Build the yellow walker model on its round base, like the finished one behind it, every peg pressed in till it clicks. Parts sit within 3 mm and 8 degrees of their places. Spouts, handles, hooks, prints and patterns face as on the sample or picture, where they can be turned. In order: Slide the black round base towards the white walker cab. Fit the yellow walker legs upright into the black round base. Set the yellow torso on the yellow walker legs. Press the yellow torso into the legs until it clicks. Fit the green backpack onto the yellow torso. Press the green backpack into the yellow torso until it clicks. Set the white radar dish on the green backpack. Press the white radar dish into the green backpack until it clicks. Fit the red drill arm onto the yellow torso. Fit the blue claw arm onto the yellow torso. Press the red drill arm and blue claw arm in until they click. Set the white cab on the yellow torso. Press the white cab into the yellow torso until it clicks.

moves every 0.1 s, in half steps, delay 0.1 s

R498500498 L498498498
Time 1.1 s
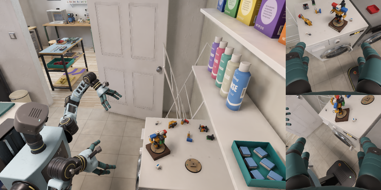C532 R447662380538562569559542431112t519434631i519566631m481566631r481434631e412688297 L442670496568566469457502410112t519566631i519434631m481434631r481566631e357692525

R498496498 L498496498
R498488498e500488500 L498486498e500488500
R498474498e500474500 L498474498e500474500
R498458498e500460498 L498458498e498458500
R497444497e500448500 L498444498e502448500
R497432497e503436503 L498432498e507438503
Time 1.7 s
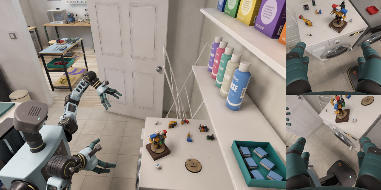C532 R447659380538562569559542431112t519434631i519566631m481566631r481434631e412685297 L442667496568567469457502410112t519566631i519434631m481434631r481566631e357689525

R498426498e503432503 L498426498e509434502
R498428498e503430503 L498426498e507432503
R498432498e500434500 L498432498e502434502
R498440498e500440500 L498438498e500440500
R498438498e500440500 L497438497e500440500
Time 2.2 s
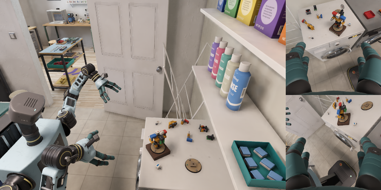C532 R447646380538562569559542431112t519434631i519566631m481566631r481434631e413672298 L442654496568567469457502410112t519566631i519434631m481434631r481566631e359677526

R498438498e500440500 L497438497e500440500
R498440498e500442500 L497440497e500440500
R496442499e500444500 L498442498e500444500
R497446497e500448498 L498446498e500446500
R497442497e500444500 L498440498e500442500
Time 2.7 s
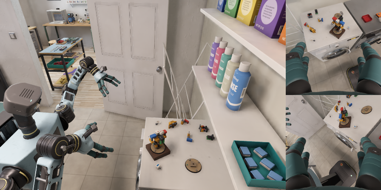C532 R447634380538562569559542431112t519434631i519566631m481566631r481434631e413661298 L442643496568567469457502410112t519566631i519434631m481434631r481566631e359666526

R498442498e500442498 L498440498e498440500
R498438498e500438500 L498436498e498438500
R496438499e500440500 L496438499e500440500
R498444498e500444500 L496444499e500444500
R498454498e497452497 L498454498e493450497
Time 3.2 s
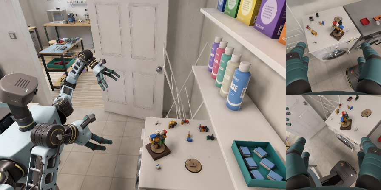C532 R447623380538562569559542431112t519434631i519566631m481566631r481434631e413650297 L442631496568567469457502410112t519566631i519434631m481434631r481566631e359654526

R498468498e497466495 L497468497e489462498
hold
hold
L498496498
hold
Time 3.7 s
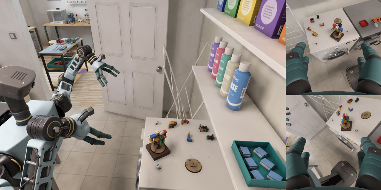C532 R447617380538562569559542431112t519434631i519566631m481566631r481434631e412643297 L442625496568566469457502410112t519566631i519434631m481434631r481566631e357647525

hold
hold
hold
B501501502
B504503510
B508506522
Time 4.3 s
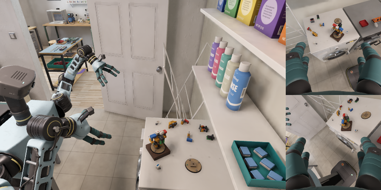C532 R447617380538562569559542431112t519434631i519566631m481566631r481434631e413643297 L442625496568567469457502410112t519566631i519434631m481434631r481566631e357647525

B513510534
B518515545
B522518556
R501500504 B525521565
B527523571
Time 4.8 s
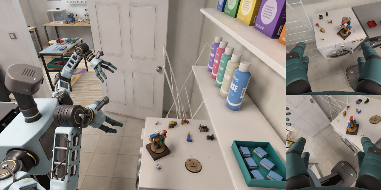C532 R457617398528561574568542439112t519434631i519566631m481566631r481434631e434643311 L437625512572567479470502405112t519566631i519434631m481434631r481566631e349647530

B529525576
B530526580
B531526582
B530526580
B529525577
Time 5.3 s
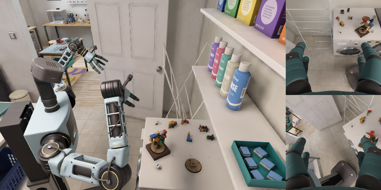C532 R470617440507562578582542460112t519434631i519566631m481566631r481434631e471643350 L419625544575567499497502400112t519566631i519434631m481434631r481566631e329647537

B528524573
B525521566
B522519558
B518515548
B515511537
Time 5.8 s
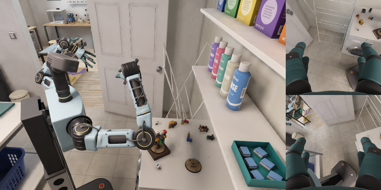C532 R471617480487562578589542482112t519434631i519566631m481566631r481434631e495643392 L396625569573567518522502402112t519566631i519434631m481434631r481566631e311647538

B510507524
B505504512
hold
hold
hold
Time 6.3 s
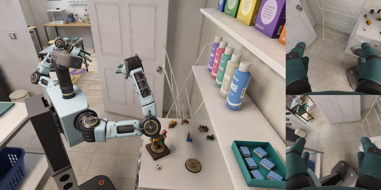C532 R470617493481562576590542489112t519434631i519566631m481566631r481434631e500643407 L387625574571567523530502405112t519566631i519434631m481434631r481566631e305647538

hold
hold
R507508494498502500500t500508500i500492500m500492500r500508500
R517518484495506503500t500512500i500488500m500488500r500512500
R534536470487512507500t500511500i500489500m500489500r500511500
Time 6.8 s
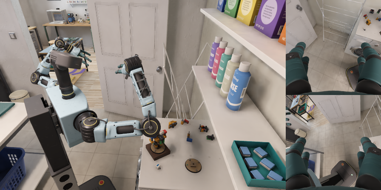C532 R470617492481562576590542489112t519436631i519564631m481564631r481436631e500643407 L387625574571567523530502404112t519566631i519434631m481434631r481566631e305647538

R552554457481518508500t500511499i500490499m500490499r500511499
R572574447476526512500t500511500i500489500m500489500r500511500
R584588438470532513500t500511500i500489500m500489500r500511500
R593598431468534513500t500512500i500488500m500488500r500512500
R595600429468536513500t500512500i500489500m500489500r500511500
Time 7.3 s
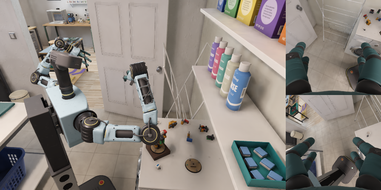C532 R480628485486569571585545473076t519455631i519547631m481547631r481453631e500648397 L387625574571566523530502404112t519566631i519434631m481434631r481566631e305647538

R595602429468538513500t500512500i500489500m500489500r500511500
R595602429468540511500t500505500i500489500m500489500r500511500
R595602431469542509500t500505500i500495500m500495500r500505500
R597602431469542509500i500495500m500495500r500505500
R597602431471542507500t500506499i500493499m500493499r500507499
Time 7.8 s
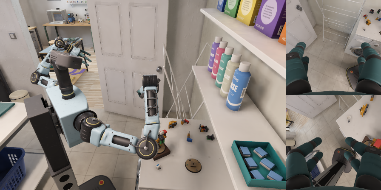C532 R499648472495582557570544444048t519468631i519532631m481532631r481468631e496653382 L387625574571566523530502404112t519566631i519434631m481434631r481566631e305647538

R596602429471542507500t500514497i500479495m500479495r500521495
R595602429472544504500t500499500i500499500m500499500r500501500
R595602429474544502500t500496501
R595604431474544502500
R595604431475546500500
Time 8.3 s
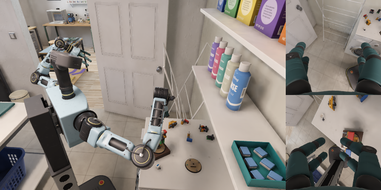C532 R518669458505591541548534419035t519474631i519524631m481524631r481476631e491655372 L387625574571567523530502404112t519566631i519434631m481434631r481566631e305647538

R595604433475546498500
R597602433476546495500
R597602431478546495500
R597602431478546495500
R595602433480548492500
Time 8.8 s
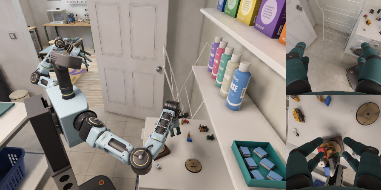C532 R537689445515596523521520404041t519471631i519529631m481529631r481472631e490657370 L387625574571567523530502404112t519566631i519434631m481434631r481566631e305647538

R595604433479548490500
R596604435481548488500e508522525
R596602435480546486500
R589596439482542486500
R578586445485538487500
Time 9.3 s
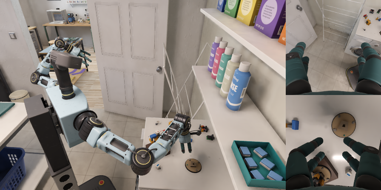C532 R556709431523597504491506401041t519471631i519529631m481529631r481471631e491662374 L387625574571567523530502405112t519566631i519434631m481434631r481566631e305647538

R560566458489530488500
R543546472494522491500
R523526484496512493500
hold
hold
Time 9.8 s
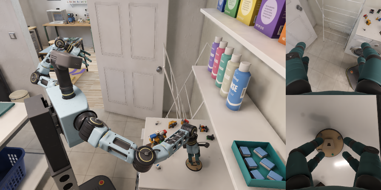C532 R568722422528596492472500404041t519471631i519529631m481529631r481471631e492666380 L388625574571567523530502405112t519566631i519434631m481434631r481566631e305647538

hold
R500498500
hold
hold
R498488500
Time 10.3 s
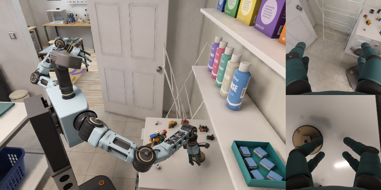C532 R569723422529595491471500404041t519471631i519529631m481529631r481471631e492666380 L387625574571567523530502405112t519566631i519434631m481434631r481566631e305647538

R498476500
R498458498
R496446499
R496446499
R496452499
